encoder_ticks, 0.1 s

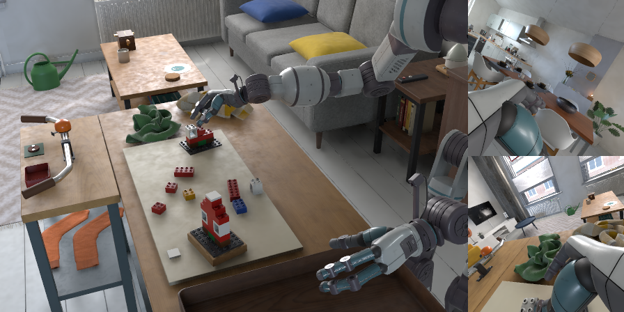R joints -19 31 41 106 2 -49 116, 394 -836 107, 78 -20 -59, -27 -96 -4, 24, tips 22 27 153, 22 88 155, 9 53 89. L joints 28 25 -17 114 12 -41 83, 762 120 288, 57 -72 -39, -82 -53 -22, 119, tips 21 14 152, 30 -130 154, 6 -130 154. Torso joints 545. Base. Camera 1413 649 1030, -53 -67 -52, -77 64 -4
1836,2404,2513,3254,2069,1493,3372,24,22,27,153,22,88,155,9,53,89,2366,2329,1850,3341,2184,1582,2996,119,21,14,152,30,-130,154,6,-130,154,545,0,0,2048

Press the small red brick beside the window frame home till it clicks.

1839,2402,2512,3238,2068,1509,3370,25,22,27,153,23,88,155,8,55,92,2366,2329,1850,3341,2185,1583,2996,119,21,13,152,30,-130,154,6,-130,154,545,0,0,2048
